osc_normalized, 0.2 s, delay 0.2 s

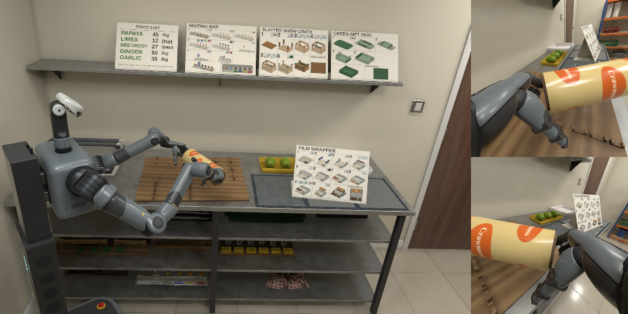R 724 -122 163, 16 50 -85, 99 -12 12, 66, tips 17 -13 122, 28 95 126, 6 44 75, -13 40 67. L 719 166 163, 14 -51 -85, -99 -11 -9, 72, tips 17 13 122, 29 -107 123, 6 -44 75, -13 -40 67. Base. Camera -274 -1522 1131, 57 70 -43, 79 -61 6

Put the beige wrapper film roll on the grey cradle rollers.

[0.000, 0.000, 0.000, 0.000, 0.000, 0.000, -0.40, 0.000, 0.000, 0.000, 0.000, 0.000, 0.000, 0.000, 0.000, 0.000, 0.000, 0.000, 0.000, 0.000, 0.000, 0.000, 0.000, 0.000, 0.000, -0.52, 0.000, 0.000, 0.000, 0.000, 0.000, 0.000, 0.000, 0.000, 0.000, 0.000, 0.000, 0.000, 0.000, 0.000, 0.013]
